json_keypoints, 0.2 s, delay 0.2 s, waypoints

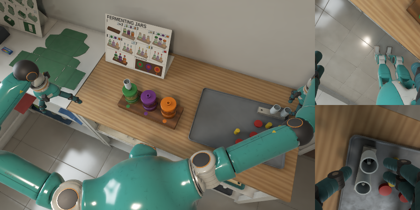R 259 -779 123, 0 1 -100, -97 25 0, 46, tips 0 -32 145, 12 31 146, -12 31 147. L 397 272 341, 0 0 -100, 0 -100 0, 126, tips 0 75 145, 12 -74 147, -12 -74 147. Base. Camera -80 -97 1088, 46 -3 -89, -19 -98 -7
{"right": {"points": [258.7, -780.0, 243.4, 290.7, -787.4, 123.4, 227.1, -771.2, 123.4], "thumb": [0.0, -31.9, 145.2], "index": [11.5, 30.8, 146.2], "middle": [-11.5, 30.9, 146.6]}, "left": {"points": [396.8, 272.2, 460.7, 397.1, 199.3, 340.6, 396.6, 345.4, 340.7], "thumb": [0.0, 75.1, 145.5], "index": [11.5, -74.0, 146.6], "middle": [-11.5, -74.0, 146.6]}, "base": [0.0, 0.0, 0.000]}

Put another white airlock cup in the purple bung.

{"right": {"points": [258.0, -775.4, 231.3, 284.4, -781.7, 111.3, 231.7, -768.3, 111.4], "thumb": [0.0, -21.9, 143.2], "index": [11.5, 23.8, 145.2], "middle": [-11.5, 22.9, 144.6]}, "left": {"points": [397.0, 272.4, 460.5, 397.1, 199.2, 340.6, 396.9, 345.3, 340.4]}, "base": [0.1, 0.1, 0.000]}
